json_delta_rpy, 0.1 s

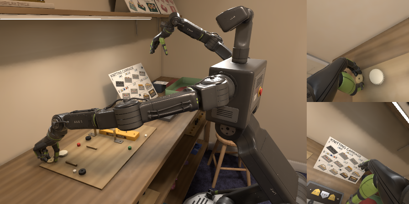R 563 -177 385, 0 0 -100, 100 0 0, 96, tips 15 -12 123, 21 106 124, 4 106 125, -13 107 122, -28 104 102. L 600 590 23, 0 0 -100, -90 -44 0, 23, tips 15 -27 125, 24 -64 125, 6 -65 125, -10 -40 61, -21 -39 55. Base. Camera -200 917 574, 55 -75 -37, -81 -59 -1

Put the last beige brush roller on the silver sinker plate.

{"left": {"position": {"x": 0.1, "y": 0.1, "z": 14.0}, "grip": 0.08}}
